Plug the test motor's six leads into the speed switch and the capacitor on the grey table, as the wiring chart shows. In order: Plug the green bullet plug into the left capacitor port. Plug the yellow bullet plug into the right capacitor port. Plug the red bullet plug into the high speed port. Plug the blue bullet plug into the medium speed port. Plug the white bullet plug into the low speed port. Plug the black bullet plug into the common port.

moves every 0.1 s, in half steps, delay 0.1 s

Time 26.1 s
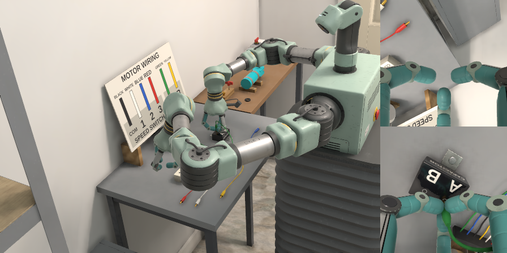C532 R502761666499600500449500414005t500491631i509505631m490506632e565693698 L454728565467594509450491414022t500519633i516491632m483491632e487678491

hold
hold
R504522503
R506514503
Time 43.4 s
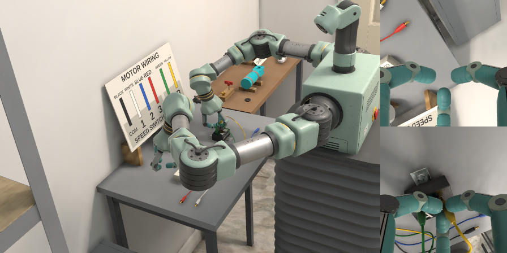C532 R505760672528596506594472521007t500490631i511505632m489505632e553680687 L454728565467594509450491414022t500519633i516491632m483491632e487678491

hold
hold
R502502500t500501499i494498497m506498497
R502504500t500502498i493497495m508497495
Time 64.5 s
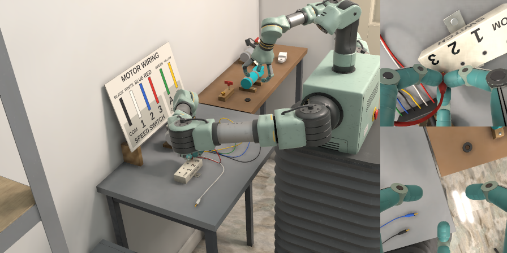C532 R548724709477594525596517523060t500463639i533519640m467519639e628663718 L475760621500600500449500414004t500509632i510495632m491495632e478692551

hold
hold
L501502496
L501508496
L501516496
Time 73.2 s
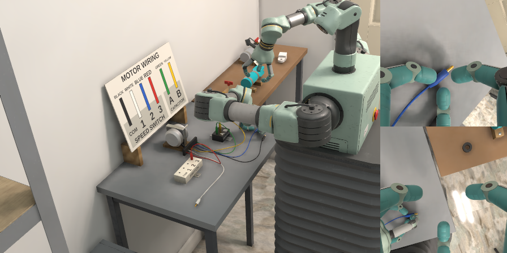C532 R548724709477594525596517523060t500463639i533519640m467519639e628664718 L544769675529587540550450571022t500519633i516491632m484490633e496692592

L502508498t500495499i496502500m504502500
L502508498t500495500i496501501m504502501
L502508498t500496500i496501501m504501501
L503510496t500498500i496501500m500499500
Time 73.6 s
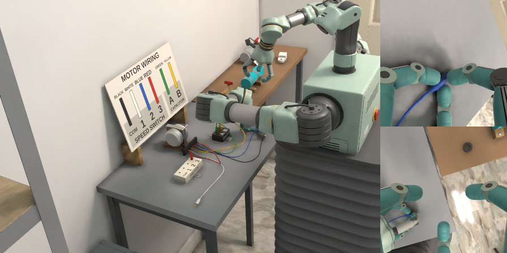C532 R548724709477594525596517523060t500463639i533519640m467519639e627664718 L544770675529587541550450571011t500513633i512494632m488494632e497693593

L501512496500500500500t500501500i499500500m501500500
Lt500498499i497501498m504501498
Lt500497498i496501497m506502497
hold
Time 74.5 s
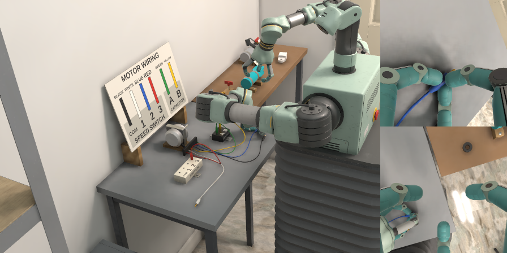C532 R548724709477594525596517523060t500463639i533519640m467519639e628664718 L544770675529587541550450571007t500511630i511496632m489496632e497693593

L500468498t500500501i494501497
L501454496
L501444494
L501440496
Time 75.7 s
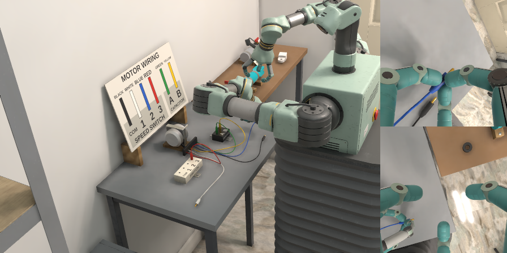C532 R548724709477594525596517523060t500463639i533519640m467519639e628664718 L544759675529587541550450571007t500510631i510495632m489495633e495685592

L433450437490472515500
L421442423487468518500
L414436418487464520500
L410434415486462522500
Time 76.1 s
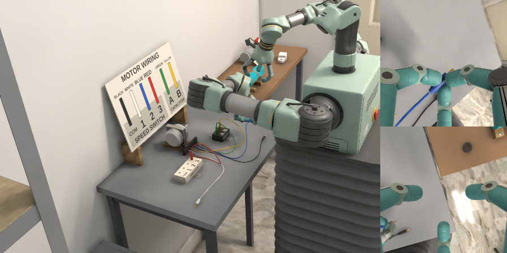C532 R548724709477594525596517523060t500463639i533519640m467519639e628664718 L535753667518590540543457579007t500511632i510495632m489495632e491676586

L410436415484462522500e488408448
L408436417483462522500e494410448
L406442417477462517500e499418453
L404452414470462514500
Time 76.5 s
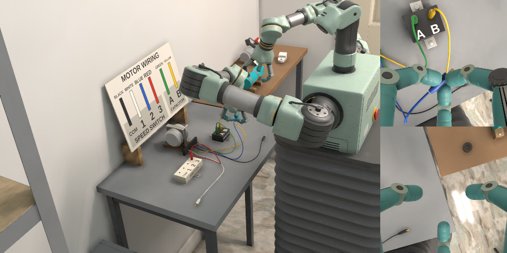C532 R548724709477594525596517523060t500463639i533519640m467519639e628663718 L519742654498594534530468590007t500511632i510495632m489495632e488660576

L404468416459462504500
L405482421452464497500
L410496425447466490500
L414502428444468485500
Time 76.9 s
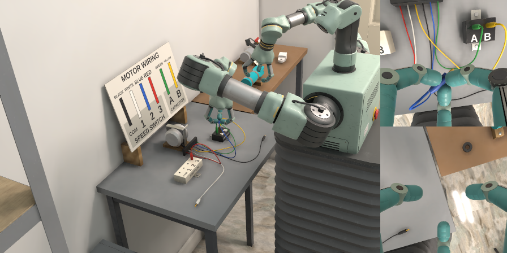C532 R548724709477594525596517523060t500463639i533519640m467519639e628663718 L502736639489599512510489599007t500511632i510495632m489495632e489650570

L416506430442468485500
L416506430444468483500
L418508431444468485500
L418512431446468484500e509566558
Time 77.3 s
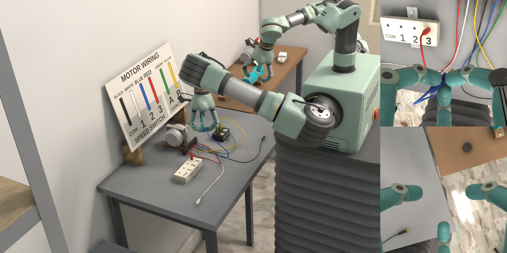C532 R548724709477594525596517523060t500463639i533519640m467519639e628663718 L487737627498598478491521597007t500511632i510495632m489495632e490651575

L425530436450472486500e505594559
L436552446457476487500e504618555
L459572461471484491500e503616543
L479580477e500606526
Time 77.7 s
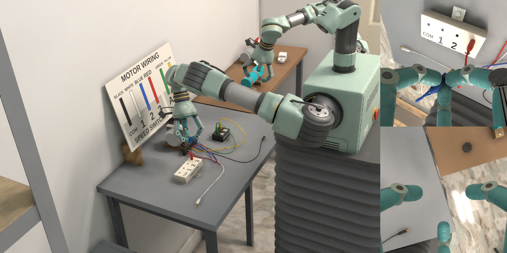C532 R548724709477594525596517523060t500463639i533519640m467519639e628663718 L474742616512587452479550584007t500511632i510495632m489495632e491664583

L496572489494496499500e502584514
L501558494e502566510
L503536494500500502500
hold
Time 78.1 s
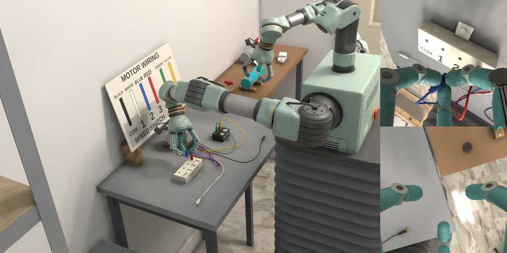C532 R548724709477594525596517523060t500463639i533519640m467519639e628663718 L472754614517583447477556580007t500511632i510494632m489495632e491678586

hold
hold
hold
hold
hold
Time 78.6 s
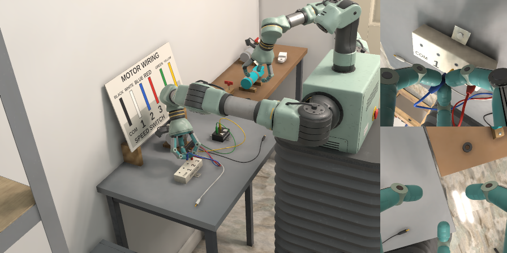C532 R548724709477594525596517523060t500463639i533519640m467519639e628663718 L472757614516583446477556580007t500511632i510494632m489495632e491680586

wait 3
L503506496
L503516496
L505518495
L507512493
L507506491
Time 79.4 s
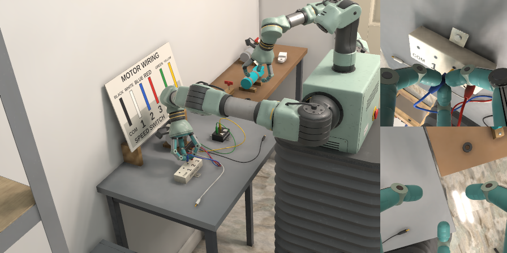C532 R548724709477594525596517523060t500463639i533519640m467519639e628663718 L472759614516583446477556580007t500511632i510494632m489495632e491682586

L507506491t500498499i495502497m505502497
hold
hold
L503502496508500503500
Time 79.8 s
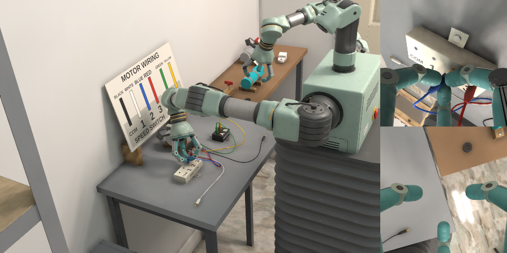C532 R548724709477594525596517523060t500463639i533519640m467519639e628663718 L473760613516583446477556580007t500511631i510494632m489494633e490682585

L500500498516500504500
L500500500523500508500
L498500500527500508500
L498498502527500508500
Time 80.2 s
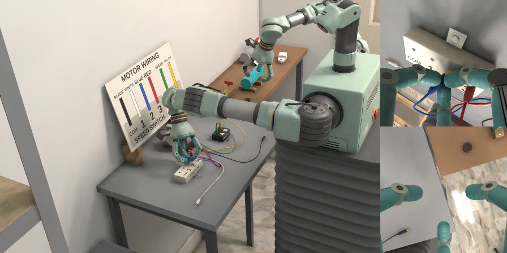C532 R548724709477594525596517523060t500463639i533519640m467519639e628663718 L473760613514587452475550583007t500510631i510494632m489494632e488681581

L497498504527500506500
L497498504527500506500
L497498504527500508500
hold
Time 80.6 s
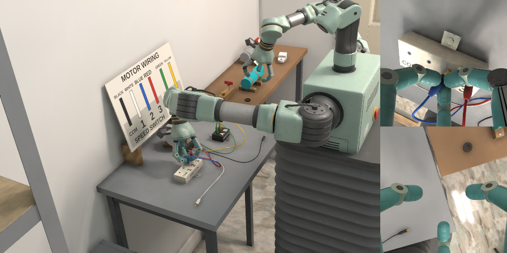C532 R548724709477594525596517523060t500463639i533519640m467519639e628663718 L472760614510593465474536590007t500509631i510494632m489494632e483679571

L500498500512500504500
hold
hold
hold
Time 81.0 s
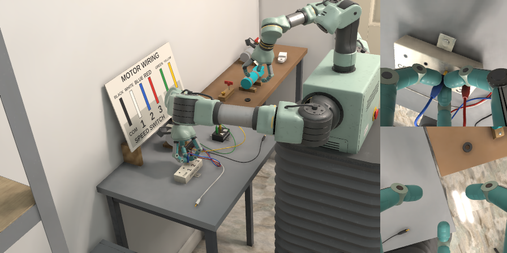C532 R548724709477594525596517523060t500463639i533519640m467519639e628663718 L472760615508596473473528592006t500509631i511494632m489495632e481678566

hold
L500500498
L500502500t500498499i493504495m508503495
L500504500i492504495m509504495
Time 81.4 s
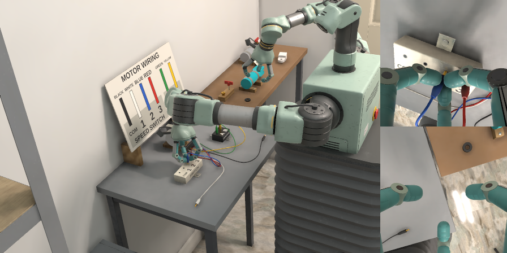C532 R548724709477594525596517523060t500463639i533519640m467519639e628663718 L472760615508596474473528592006t500509631i511494632m489495632e481678565

L500508500t500498499
L500510500
L500512498
L500512498
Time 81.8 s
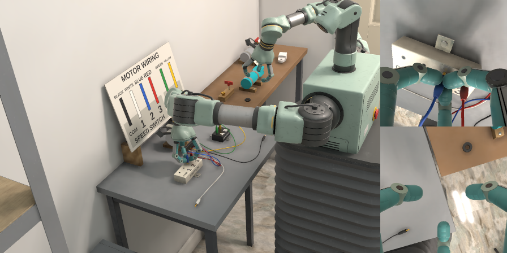C532 R548724709477594525596517523060t500463639i533519640m467519639e628663718 L472761615508596474473527592005t500508630i511496632m489496632e481679566

hold
hold
hold
L501502496i494502496m506502496
L501498496502500500500i498501499m502501499
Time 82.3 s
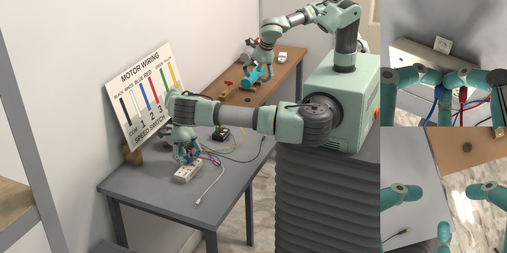C532 R548724709477594525596517523060t500463639i533519640m467519639e628663718 L472762615508596474473527592005t500508630i511495632m489496632e481680566

L501496494510500504500t500501500i501500500m499500500
L501492492519500505500t500503500i502499500m498499500
L501490492527500508500t500504500i503498500m497498500
L504490490531500509500
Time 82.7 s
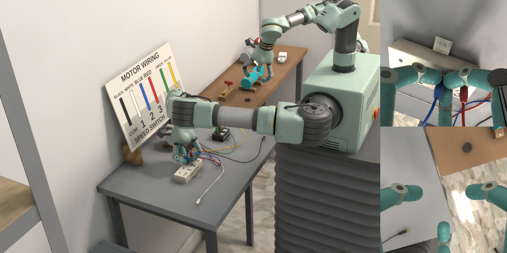C532 R548724709477594525596517523060t500463639i533519640m467519639e628663718 L472762615506598479473521594008t500510630i512495632m488496632e480679563

L503490492531500509500t500502500i501499500
L503490492529500509500t500503502i500499501m500498501
L503492496521500505500t500503502m500498500
Li500499500
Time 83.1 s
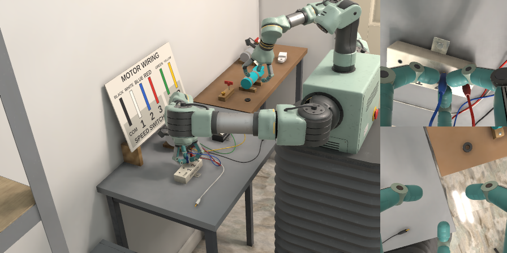C532 R548724709477594525596517523060t500463639i533519640m467519639e628663718 L472761615501600497472504596013t500513631i514493632m486493633e477680551

Lt500502501m500499500
Lt500497501i496501500m504502500
Lt500496501
Lt500496500i496502500m504502500
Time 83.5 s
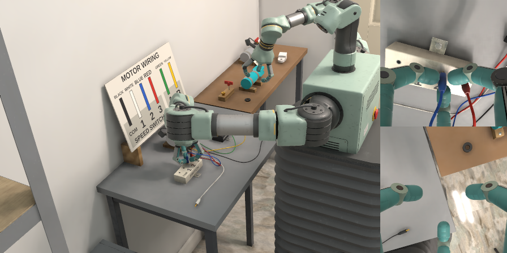C532 R548724709477594525596517523060t500463639i533519640m467519639e628663718 L472760615500600500472500596011t500513632i512493633m488493633e476680548

Lt500495500i496502500m504502500
L501498496t500498500i500499500m500499500
Lt500493495i490506492m510506492
Lt500486489i481511483m519511483
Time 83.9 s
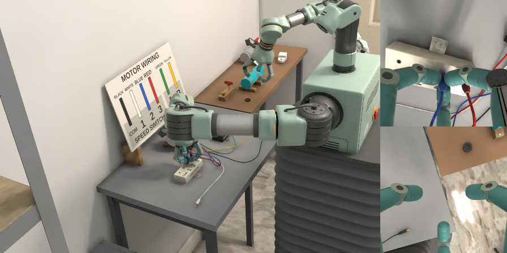C532 R548724709477594525596517523060t500463639i533519640m467519639e628663718 L472760615500600500472500596007t500510633i511494633m490494633e476680548

Lt500481484i475514475m525514475
Lt500482485i476514476
Lm524514476
hold
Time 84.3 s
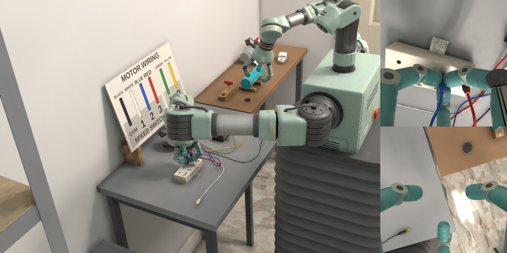C532 R548724709477594525596517523060t500463639i533519640m467519639e628663718 L472760615500600500472500596004t500509632i510495632m491495632e476680548

L501502496
L501508496
L501516496
L501522496
L501526496
L501530496500500500500
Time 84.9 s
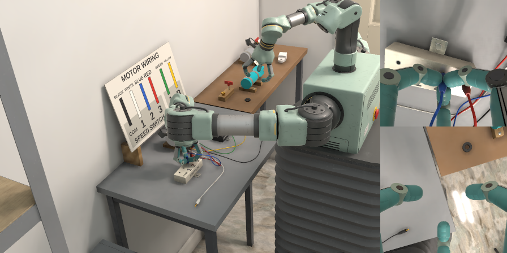C532 R548724709477594525596517523060t500463639i533519640m467519639e628663718 L472761615500600500472500596004t500509632i510495632m491495632e476681548

hold
hold
hold
hold
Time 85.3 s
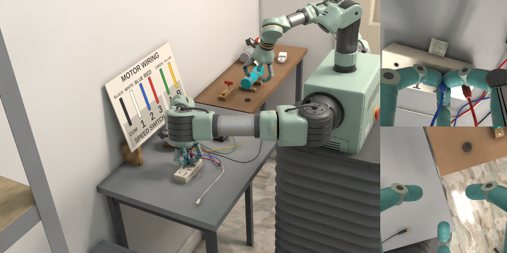C532 R548724709477594525596517523060t500463639i533519640m467519639e627663718 L472762615500600500472499596004t500509632i510495632m491495632e477682548

L501518496
L501512496
L501508496
L501502496
L501498496
L501494496
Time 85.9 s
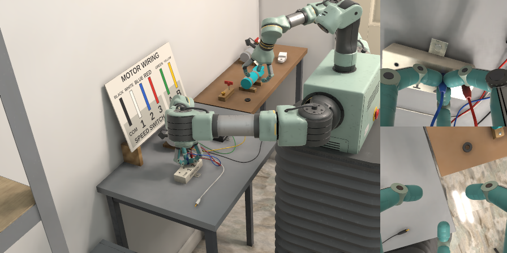C532 R548724709477594525596517523060t500463639i533519640m467519639e627663718 L472762615500600500472500596004t500509632i510495632m491495632e477681548

hold
hold
hold
L501496496t500485487i478512479m522512479
L501500496t500496494i490506490m510506490
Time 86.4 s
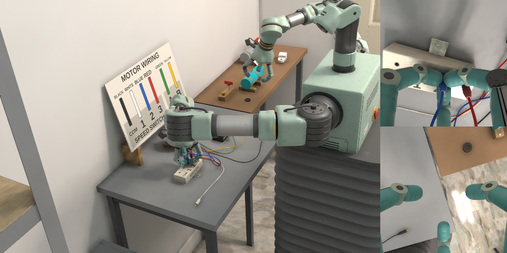C532 R548724709477594525596517523060t500463639i533519640m467519639e628663718 L472762615500600500472500596004t500509632i510495632m491495632e476681548

Lt500509499i505497498m495497498
Lt500514502i510493501m489493501
Lt500514503i512492502m488492502
Lt500507501i508495502m492495502
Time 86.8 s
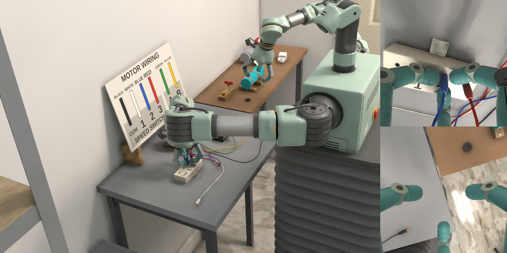C532 R548724709477594525596517523060t500463639i533519640m467519639e628663718 L472762615500600500472500596021t500519633i515491632m484491632e476681548

Li503498500m497498500
Lt500499499
Li499500500m501500500
L502498498
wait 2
L499488504
L499474508
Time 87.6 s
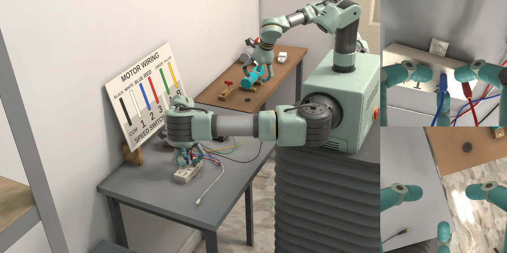C532 R548724709477594525596517523060t500463639i533519640m467519639e628663718 L472762615500600500472500596030t500523632i520488633m480488633e476681548

L495460519
L494452527502500502500
L490444539509500509500
L489440543517498519500i500501500
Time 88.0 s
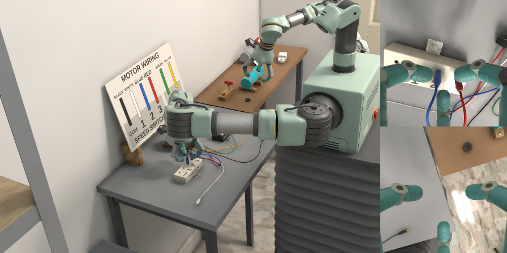C532 R548724709477594525596517523060t500463639i533519640m467519639e628663718 L471757618500600500472500596030t500523632i520488633m480488633e477678550

L493442531528484527500m501501500
L498450512536470530500m500501500
L507466483535450522500t500497499i496502498m504503498
L512482459533438511500t500497500i497501500m502501500
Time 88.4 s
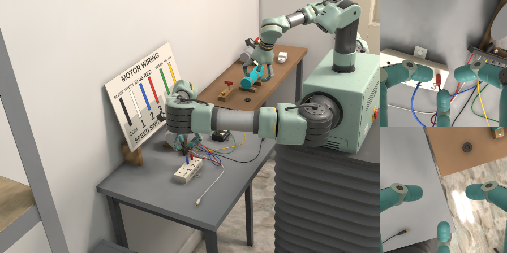C532 R548724709477594525596517523060t500463639i533519640m467519639e628663718 L469748624487598512466484593029t500523632i520489633m481489633e477674548

L516492446528430502500t500496498i495503497m505503497
L519500440527426498500t500499501i499500501m501500501
L519500440525426494500t500498500i497502499m503502499
L520500438524424491500t500500501i501499502m499499502
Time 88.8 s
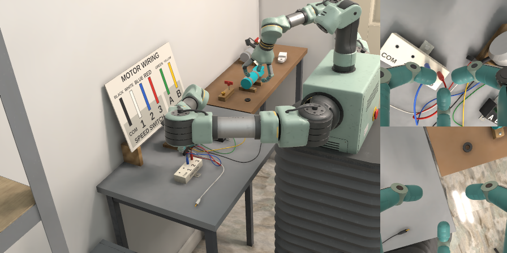C532 R548724709477594525596517523060t500463639i533519640m467519639e628663718 L471746617475594522436467570021t500519631i516491631m484491631e476677536

L518498436524424490500
L518498436522424489500
L520498436522426487500i501500500
L520498438521426485500
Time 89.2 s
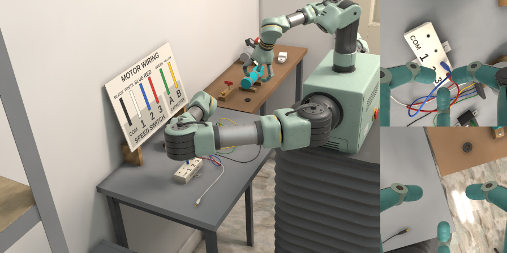C532 R548724709477594525596517523060t500463639i533519640m467519639e628663718 L473746607470593523412464531022t500519632i516490633m484490633e476682525

L520500438521426485500e508518449
L518500438521426485500
L518504438514426488500
L520510438505424491500
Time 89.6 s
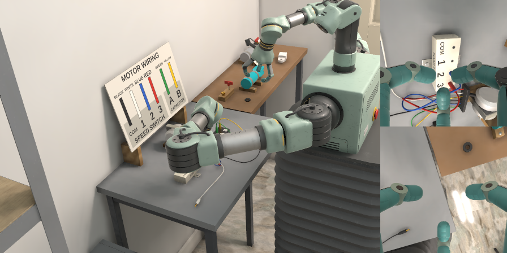C532 R548724709477594525596517523060t500463639i533519640m467519639e628663718 L476746597468592521405470487022t500519632i517491632m484490633e478685517

L519520444493424495500
L518530448482426497500
L515536454472428500500
L515540456465430501500e487488585
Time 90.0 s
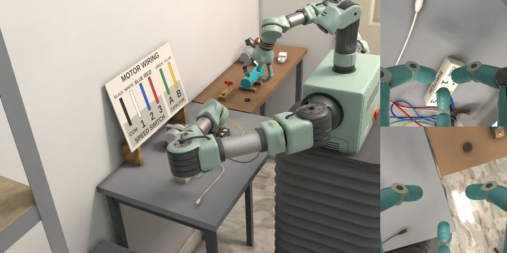C532 R548723709477594525596517523060t500463639i533519640m467519639e628663718 L479749587466594506419474448022t500519632i517491632m484490633e478687517

L515542458462432500500e488482589
L513540455462432500500e493484586
L513536457465438501500e497500570
L510532463469446501500
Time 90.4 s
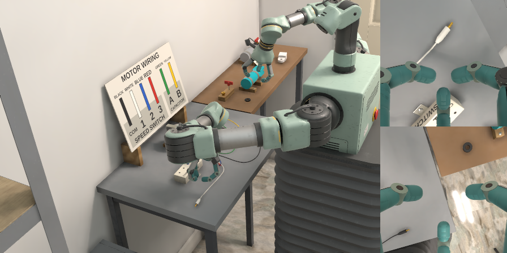C532 R548724709477594525596517523060t500463639i533519640m467519639e628663718 L481757579470592474444461427022t500519632i517491632m484490633e476685530

L508520475480466501500
L504510486490482500500
hold
hold
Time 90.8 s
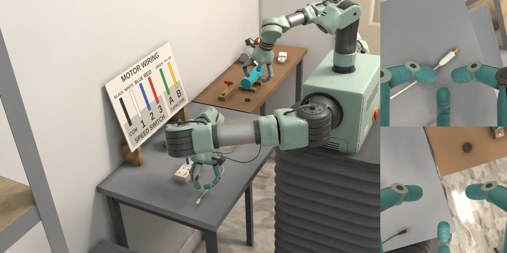C532 R548724709477594525596517523060t500463639i533519640m467519639e628663718 L483761574478587455463450422022t500519632i517491632m484490633e476687537

hold
L496506487
L491514476
L487522464500498498500
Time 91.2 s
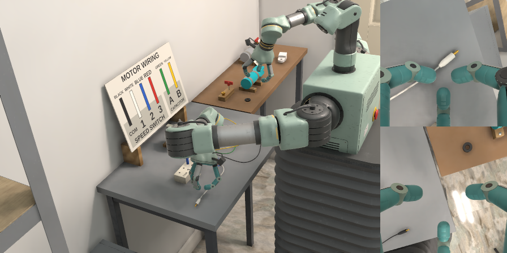C532 R548724709477594525596517523060t500463639i533519640m467519639e628663718 L482762573478586455464450422022t500519632i517491632m484490633e476687537

L486526459
L485530463
L488532470
L495528481
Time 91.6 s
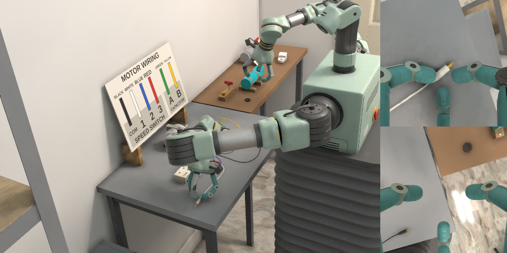C532 R548724709477594525596517523060t500463639i533519640m467519639e628663718 L480767567480587454464450421022t500519632i517491632m484490633e476690531

L498524488t500496500i497502500m504502500
L501516494t500495500i496502500m504503500
Li496502500m504503500
L501508496t500496500i496501501m504501501
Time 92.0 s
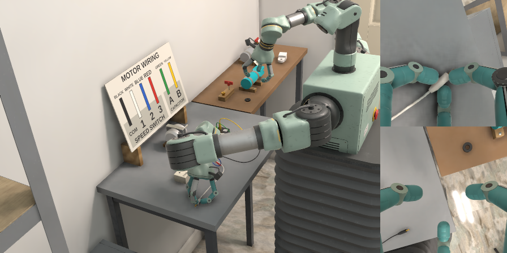C532 R548724709477594525596517523060t500463639i533519640m467519639e628663718 L479770565480587455464450421014t500515632i514493632m487494632e476692529

Lt500496501i496501501m505501501
L499508496t500496500i496501500m505501500
L501510496t500496500i495501500m500498500
Lt500496500i500499500
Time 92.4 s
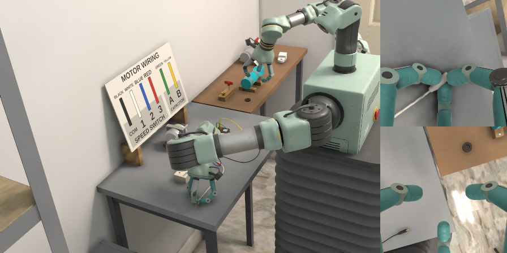C532 R548724709477594525596517523060t500463639i533519640m467519639e628663718 L479770565479587455464450421008t500513632i511495633m489495633e477692529

L501510496500500500500
Lt500501500i499500499m501499499
Lt500499499i496501498m504501498
L501504496t500498499i494502497m505502497
L499496496
L499490494
